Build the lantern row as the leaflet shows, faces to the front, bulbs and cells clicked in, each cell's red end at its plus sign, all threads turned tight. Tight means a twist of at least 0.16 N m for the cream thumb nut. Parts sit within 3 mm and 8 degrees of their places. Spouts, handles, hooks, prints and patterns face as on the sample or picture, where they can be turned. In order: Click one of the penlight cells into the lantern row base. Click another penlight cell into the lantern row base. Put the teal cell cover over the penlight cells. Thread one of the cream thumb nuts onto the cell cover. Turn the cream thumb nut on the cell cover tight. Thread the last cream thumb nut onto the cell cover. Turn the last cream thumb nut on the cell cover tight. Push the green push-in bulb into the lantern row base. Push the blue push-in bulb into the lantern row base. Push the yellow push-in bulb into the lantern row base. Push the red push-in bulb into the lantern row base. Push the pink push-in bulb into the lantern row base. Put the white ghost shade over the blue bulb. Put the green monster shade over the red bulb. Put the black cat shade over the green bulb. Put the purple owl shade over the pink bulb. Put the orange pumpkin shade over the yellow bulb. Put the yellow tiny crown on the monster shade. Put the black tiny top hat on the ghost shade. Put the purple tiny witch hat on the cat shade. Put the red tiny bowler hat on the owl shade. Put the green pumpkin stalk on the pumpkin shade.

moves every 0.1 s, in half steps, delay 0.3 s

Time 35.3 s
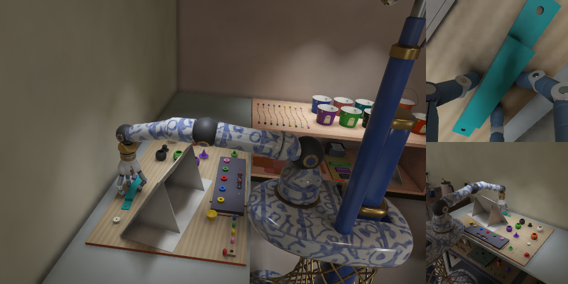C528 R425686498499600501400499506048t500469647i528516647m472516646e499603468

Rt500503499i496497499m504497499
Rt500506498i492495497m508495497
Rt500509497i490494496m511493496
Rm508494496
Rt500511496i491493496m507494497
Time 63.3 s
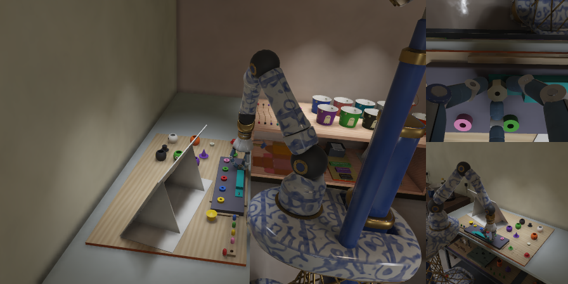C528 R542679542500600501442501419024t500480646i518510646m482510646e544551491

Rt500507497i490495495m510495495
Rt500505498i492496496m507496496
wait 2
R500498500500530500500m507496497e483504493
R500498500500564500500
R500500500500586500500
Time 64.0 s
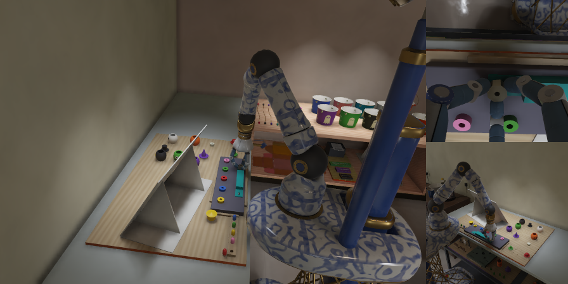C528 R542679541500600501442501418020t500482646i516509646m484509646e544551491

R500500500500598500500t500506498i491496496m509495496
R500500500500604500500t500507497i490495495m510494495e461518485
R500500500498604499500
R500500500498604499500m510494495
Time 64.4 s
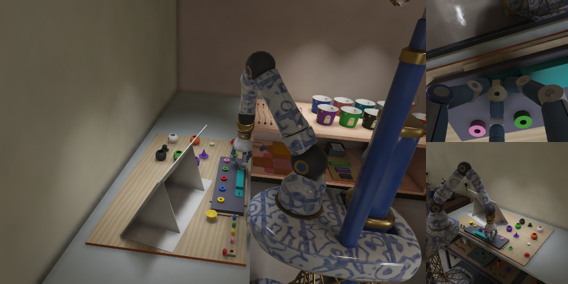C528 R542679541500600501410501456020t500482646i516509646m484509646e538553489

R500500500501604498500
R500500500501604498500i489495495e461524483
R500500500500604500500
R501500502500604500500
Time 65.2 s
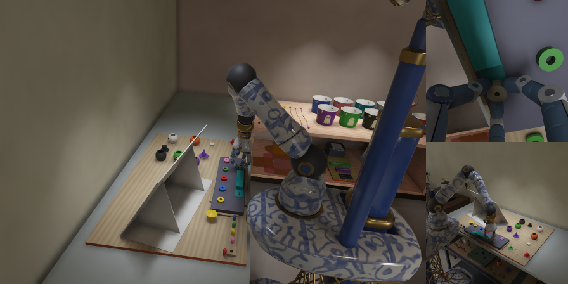C528 R542679541501600500447501585020t500482646i516508646m485509646e525562483

R502500501498604499500
R502500501500604500500
R502500501501604498500e476528489
R502500501501604498500i489497495
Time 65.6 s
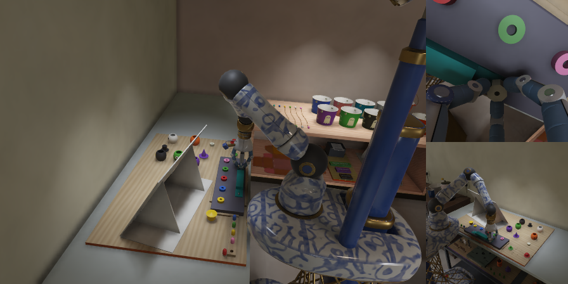C528 R542679541500600499523501597020t500482646i517508646m485509646e518567481

R502500501501604498500e479528492
R502500501500604500500
R500500500500604500500e483526493
R502500501500606500500
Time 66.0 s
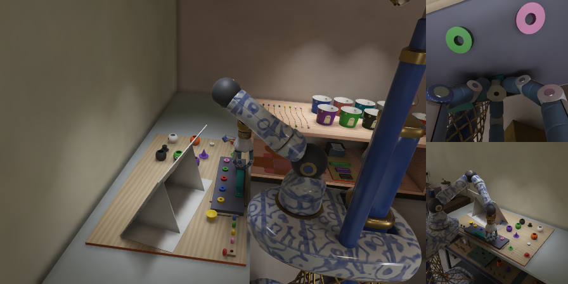C528 R542679541499600499590501544020t500482646i516508646m484508646e512575479

R500500500498604499500
R502500501499604498500e485528494
R502500501501604498500
R500500500501604498500i491496496
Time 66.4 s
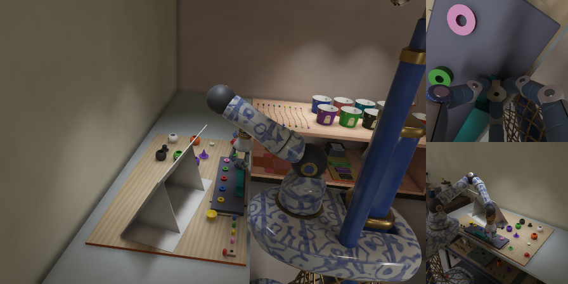C528 R542679541499600500595501468020t500482646i515508646m484508646e509579477

R500500500500606500500e488522492
R500500500500606500500
R500500500501600498500
R502500501498578499500e491518495
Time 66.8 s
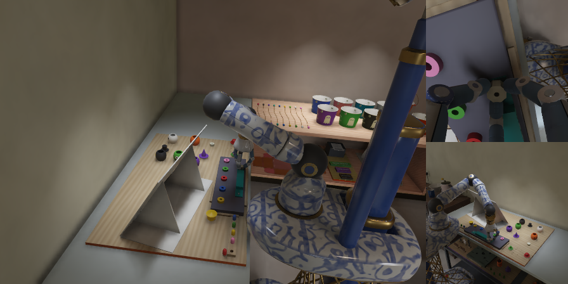C528 R542679541499600500553501415020t500482646i515509645m484508646e507583476

R502500501500552500500
R500500500500526500500
R500500500
Rt500503499i494497498m508496497
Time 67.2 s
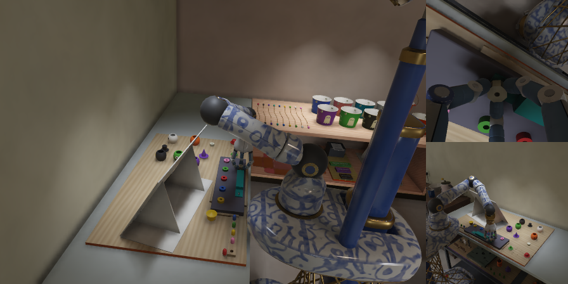C528 R542679541499600501485501401020t500483645i515509646m484509646e505587474

hold
Ri495497498m507496497
Rt500501499i498499499m502499499
R500498500t500500499i500500499m499500500
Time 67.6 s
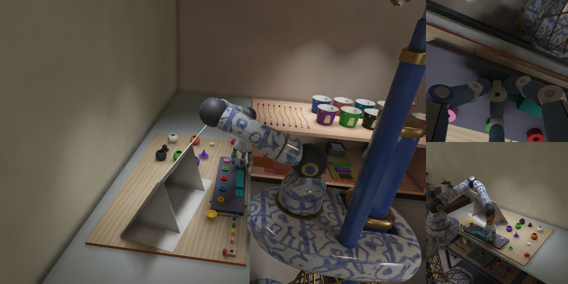C528 R542679541499600501474501404021t500482646i516509646m483509646e505588474

R500496500t500499500i501501500m499501500
R500494500t500498500i501501500m499501500
R500490500t500498500i502501500m498501500
R500488500500494500500t500496500i504502500m496502500
R500492500500466500500t500496501i504502500
R502496501500434500500t500496501
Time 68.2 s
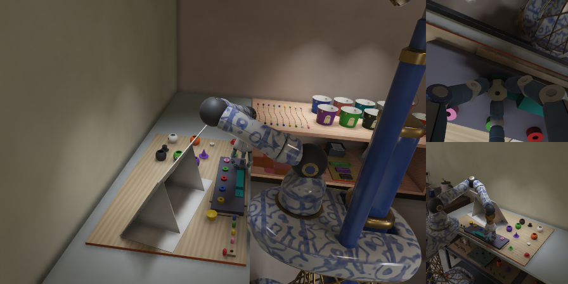C528 R542678541499600501474501403024t500480646i517510646m482510647e505587474

R502498501500408500500m499501500e507484504
R500500500500392500500t500498500
R498500499500386500500e513478506
R500500500501384502500
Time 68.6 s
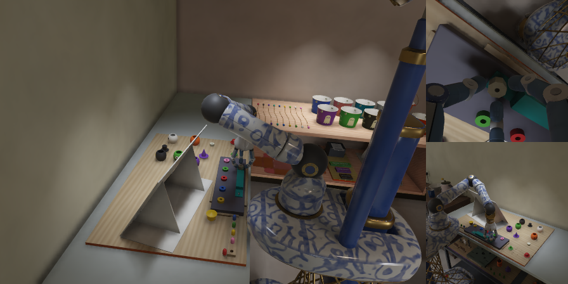C528 R542677542499600501508501400033t500476646i521512646m478512647e506584474

R500500500499384502500e514476508
R500498500500386500500
R500500500500384500500e515476506
R500500500501386502500
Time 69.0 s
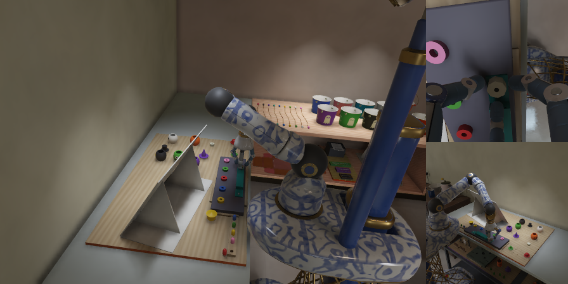C528 R542677541499600500586501449034t500474646i522512646m478513647e509578476

R500498500499384502500e520472510
R500498500500384500500
R500500500500386500500e521474508
R500500500499386502500
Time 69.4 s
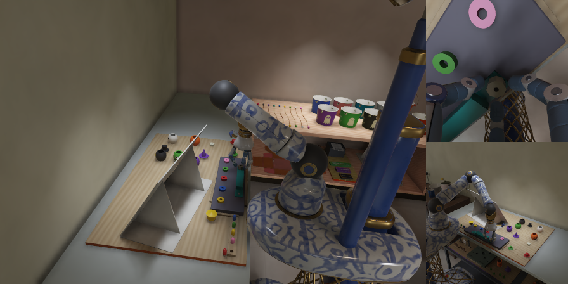C528 R542677541499600499594501533034t500474646i522512646m478513647e513573478

R500498500499384502500e526472510
R500498500499384502500
R498500499500386500500
R500500500500386500500e528474510
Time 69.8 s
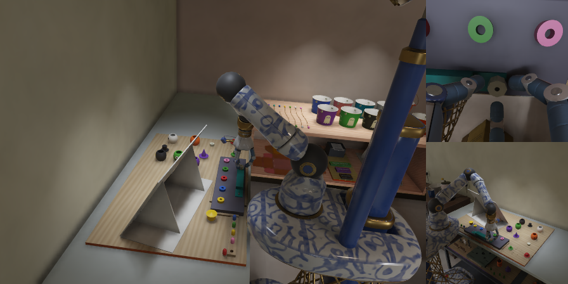C528 R542677542500600499536501593034t500474646i522512646m478513647e519566480

R500500500499384502500
R500498500499384502500t500502500i498499500m503499500
R500498500499386502500m503498499e534476512
R500500500500384500500t500505498i493496497m508496497
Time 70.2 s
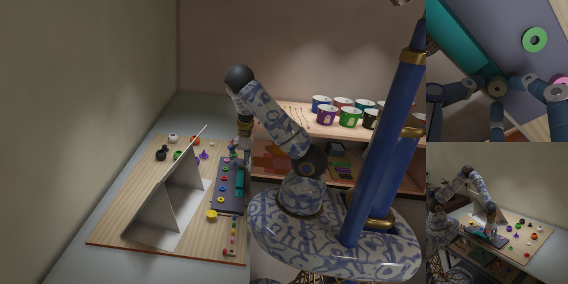C528 R542677541501600499452501588034t500474646i522512646m478513647e526560483

R500504500502384501500t500500501i499500500m501499500
R500508500499386502500t500502499i497498499m503498499
R500508500499386502500t500500501i502501502m497501502e534488520
R500506500500384500500m498501501
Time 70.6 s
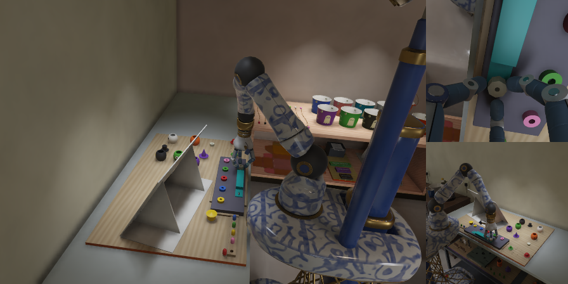C528 R542677542501600501402501521025t500478646i517510645m483510645e534555486

R501504498500384500500i502501501m498502501
R500504500499390502500
R500502500501416502500
R500500500502442501500t500503500i497498500m503498500
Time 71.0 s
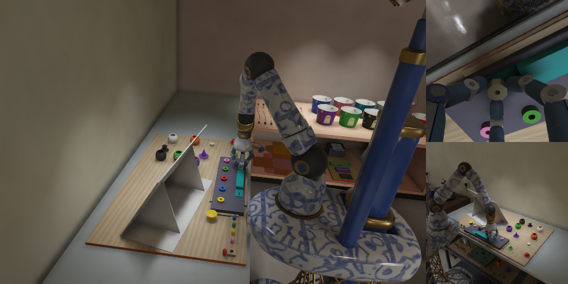C528 R542679541501600501421501438028t500478647i519511647m481511647e542552490

R501498498500470500500t500505500i496497500m504497500
Rt500505500i496497500m505497500
R500500500t500501500i499499500m501499500
Rt500503498i495497497m505497497
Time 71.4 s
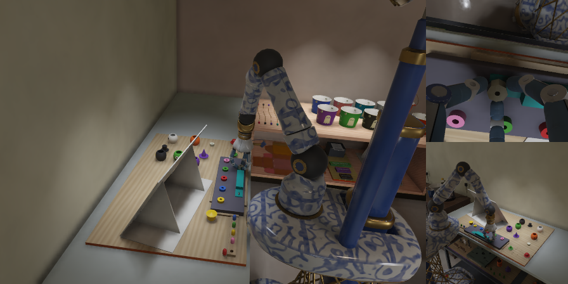C528 R542679541500600501456501410025t500479647i518510647m482510647e546551492

Rt500506497i491495495m509495495
Rt500508496i489494494m511494494
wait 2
R500498500500532500500e481504493
R500498500500564500500i490494495
R500500500501588498500
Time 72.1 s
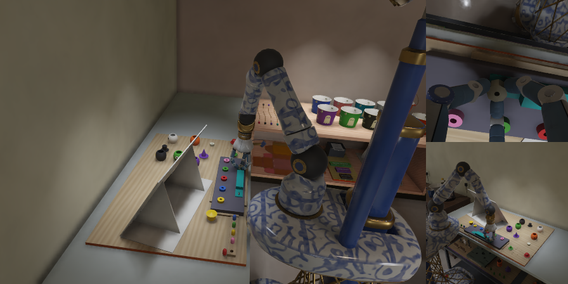C528 R542679541500600501457501410020t500482646i516509646m484509646e547551493

R500500500501602498500
R500500500500606500500
R502500501500606500500e461518485
R502500501498608499500
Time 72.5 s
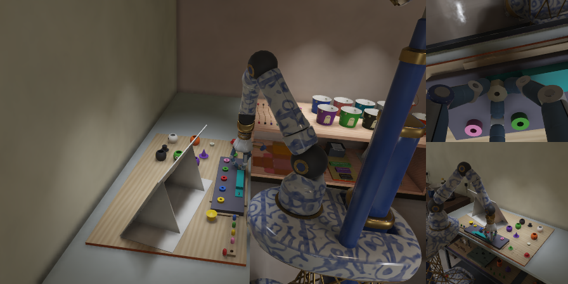C528 R542679541501600501413501451020t500482646i516509646m485509646e540553490

R500500500499608498500m509492495
R500500500501608498500
R500500500501608498500e463524485
R502500501500608500500
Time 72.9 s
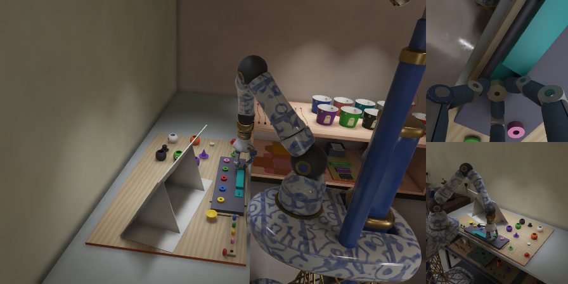C528 R542679541501600500404501528020t500483646i516509646m485509646e532557487

R502500501500608500500e466526486
R502500501500608500500
R500500500501608498500
R500500500501606498500e470528489
